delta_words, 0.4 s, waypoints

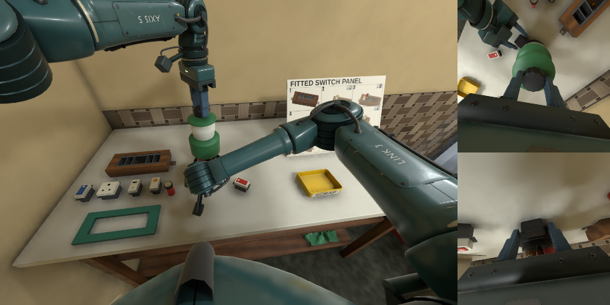R -74 428 357, -6 76 64, -100 0 -9, 54. L -83 211 433, 0 100 0, -58 0 81, 41. Base. Head -9 41. Camera 1251, 0 66 75, 100 0 0

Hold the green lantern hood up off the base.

R up 13 near 10 tipaway 0 L left 81 up 21 near 1 cw 1 close 8 B501500500 E501500
